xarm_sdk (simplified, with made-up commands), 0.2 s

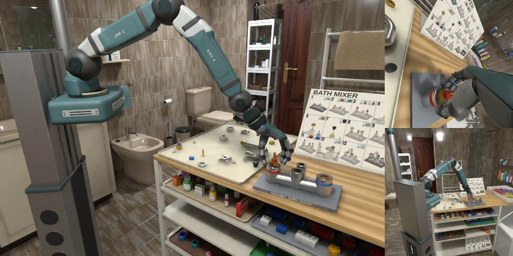R 680 -153 972, 1 -21 -98, 100 3 0, 49, tips 15 13 124, 24 76 125, 6 78 125. Base. Camera 357 -923 1359, 6 95 -31, 100 -8 -4
arm.set_servo_cartesian([679.9, -153.5, 971.8, 179.8, 12.4, 91.7])
arm.set_gripper_position(430)
arm.move_thumb(15.1, 13.3, 124.4)
arm.move_index(23.8, 76.2, 125.2)
arm.move_middle(6.1, 77.6, 125.2)
base.move(0.0, 0.0, 0.0)

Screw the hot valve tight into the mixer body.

arm.set_servo_cartesian([679.5, -152.9, 971.7, 180.0, 14.7, 94.7])
arm.set_gripper_position(360)
arm.move_thumb(15.1, 17.3, 124.4)
arm.move_index(23.8, 71.2, 125.2)
arm.move_middle(6.1, 72.6, 125.2)
base.move(-0.1, 0.0, 0.0)
